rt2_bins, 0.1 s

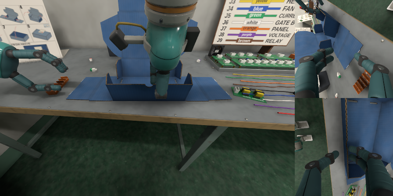R 399 -27 876, 31 0 -95, 95 0 31, 23, tips 0 -21 145, 12 20 146, -12 19 146. L 458 277 865, 22 -79 -58, -33 50 -80, 51, tips 0 35 145, 12 -33 146, -12 -34 146. Base. Head 0 42. Camera 191 0 1022, 74 0 -67, 0 -100 0

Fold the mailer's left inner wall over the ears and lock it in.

0 130 128 124 128 128 128 221 128 129 127 128 128 128 128 128 128 128 128 128 128 128 128 151 128 128 128 128 128 128 128 128 128 128 128 128 128 128
